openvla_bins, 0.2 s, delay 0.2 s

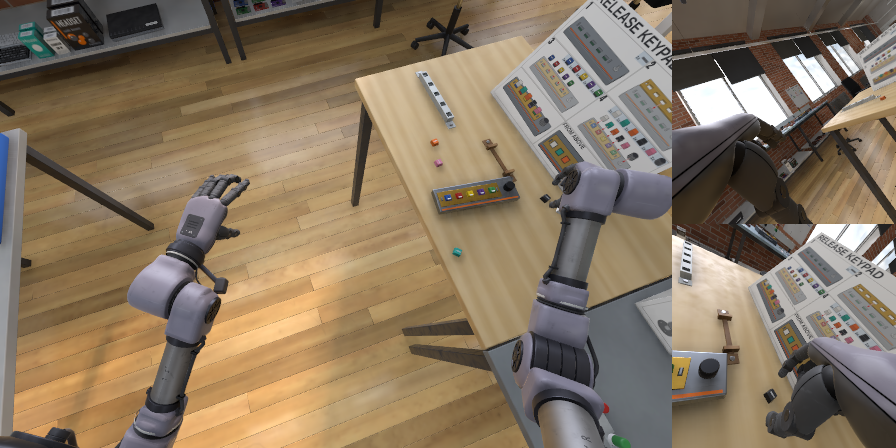R 530 -71 696, 0 36 93, 48 -82 31, 29, tips 15 18 124, 24 82 126, 5 44 74, -11 40 66, -27 38 59. L -212 -34 630, 22 -27 94, -20 93 32, 96, tips 15 12 123, 26 -105 124, 5 -106 125, -16 -106 122, -40 -102 103. Base. Camera 683, 0 -36 -93

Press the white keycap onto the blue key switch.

139 136 135 126 135 148 63 128 130 128 128 125 128 128 128 128 128 128 128 128 128 128 128 128 128 128 128 128 255 128 128 128 128 128 128 128 128 128 128 128 128 128 128 128 128 128 128
